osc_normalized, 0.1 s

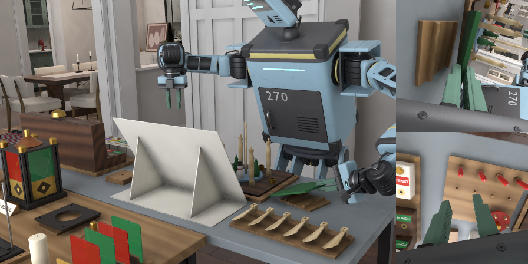R 330 -400 233, 1 0 -100, -39 92 0, 30. L 466 292 72, -22 -91 -35, -9 -34 94, 6. Base. Camera 1658 788 551, -76 -61 -24, -62 78 -4

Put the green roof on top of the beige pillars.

[0.000, 0.000, 0.000, 0.000, 0.000, 0.000, 0.45, 0.001, -0.001, 0.019, -0.019, 0.009, 0.001, 0.99, 0.000, 0.000, 0.000]
